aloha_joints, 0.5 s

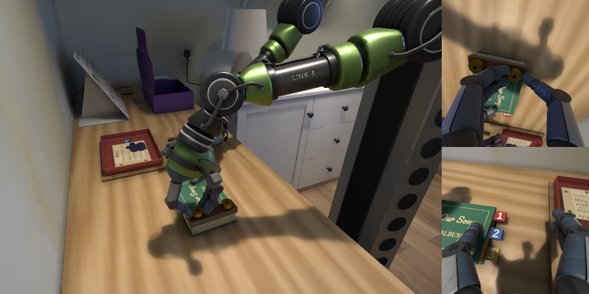R joints -20 9 47 82 -44 -1, 549 42 52, 75 36 -56, 48 -87 9, 120, tips 0 -69 145, 12 68 147, -12 68 147. L joints -2 4 74 -19 -46 -146, 520 228 63, -7 -3 -100, 92 38 -7, 19, tips 0 19 145, 12 -18 146, -12 -17 146. Torso joints 830. Base. Camera 543 636 423, -15 -87 -47, -99 16 2
[-0.034, 0.069, 1.289, -0.339, -0.804, -2.551, 0.15, 0.000, 0.019, 0.145, 0.012, -0.018, 0.146, -0.012, -0.017, 0.146, -0.347, 0.155, 0.816, 1.429, -0.776, -0.025, 0.95, 0.000, -0.069, 0.145, 0.012, 0.068, 0.147, -0.012, 0.068, 0.147, 0.830, 0.000, 0.000, 0.000]

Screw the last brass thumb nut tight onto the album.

[-0.102, 0.231, 1.082, -0.626, -1.437, -1.327, 0.23, 0.000, 0.024, 0.146, 0.012, -0.023, 0.146, -0.012, -0.023, 0.146, -0.363, 0.158, 0.800, 1.393, -0.734, -0.021, 0.83, 0.000, -0.064, 0.147, 0.012, 0.068, 0.146, -0.012, 0.068, 0.146, 0.829, 0.000, 0.000, 0.000]
